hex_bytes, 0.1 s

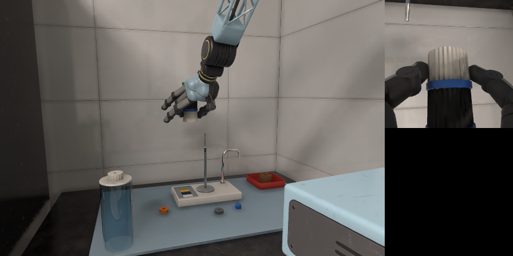R -6 71 944, -30 70 65, -93 -8 -35, 47, tips 0 -37 175, 30 94 176, 0 34 177, -30 95 177. Camera 415, 0 13 99, 100 1 0

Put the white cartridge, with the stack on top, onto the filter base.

84475081F80F80680FC97800800800800800800800800800800800800
